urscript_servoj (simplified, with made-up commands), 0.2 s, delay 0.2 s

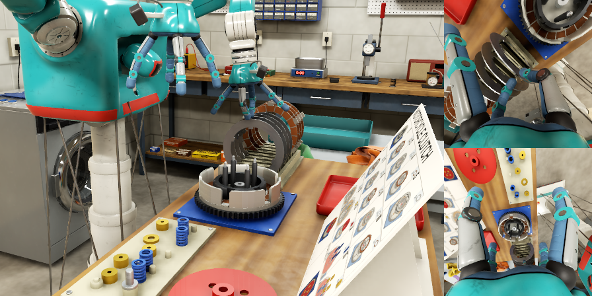R joints 128 93 -122 112 -65 82 93, 382 -405 1150, -1 0 -100, -50 87 1, 126, tips 0 -73 123, 72 0 123, 0 72 123, -72 0 123. L joints 115 16 -104 83 -68 61 -13, 436 -54 1031, 13 -2 -99, -9 -100 0, 12, tips 0 13 123, 95 0 110, 0 -13 123, -96 0 109. Torso joints 508. Base. Camera 657 -1074 1242, -26 92 -28, 96 28 2
right: servoj([2.2396, 1.6197, -2.1214, 1.9540, -1.1392, 1.4397, 1.6313])
right: rq_move(0)
right: set_thumb([0.000, -0.073, 0.123])
right: set_index([0.072, 0.000, 0.123])
right: set_middle([0.000, 0.072, 0.123])
right: set_ring([-0.072, 0.000, 0.123])
left: servoj([2.0073, 0.2753, -1.8075, 1.4436, -1.1935, 1.0670, -0.2342])
left: rq_move(231)
left: set_thumb([0.000, 0.013, 0.123])
left: set_index([0.095, 0.000, 0.110])
left: set_middle([0.000, -0.013, 0.123])
left: set_ring([-0.096, 0.000, 0.109])
set_torso([0.508])
set_base([0.000, 0.000, 0.0000])

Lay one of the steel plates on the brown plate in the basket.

left: servoj([1.9875, 0.2620, -1.8214, 1.4384, -1.2117, 1.0475, -0.2264])
left: rq_move(252)
left: set_thumb([0.000, 0.008, 0.123])
left: set_index([0.097, 0.000, 0.108])
left: set_middle([0.000, -0.008, 0.123])
set_base([0.000, 0.000, -0.0001])
